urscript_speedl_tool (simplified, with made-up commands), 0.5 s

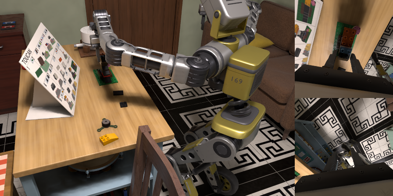R 337 483 1370, 0 100 0, 100 0 3, 42. L -203 578 1160, 0 100 0, 93 0 36, 42. Base. Camera 1509, 1 57 82, 100 -2 0

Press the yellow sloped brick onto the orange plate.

right: speedl(in_tool([0.000, 0.000, 0.000, 0.00, 0.00, 0.00]), a=5)
right: rq_move(158)
left: speedl(in_tool([-0.022, 0.002, -0.064, 0.00, 0.00, 0.04]), a=5)
left: rq_move(135)
set_base([0.000, 0.000, 0.000])
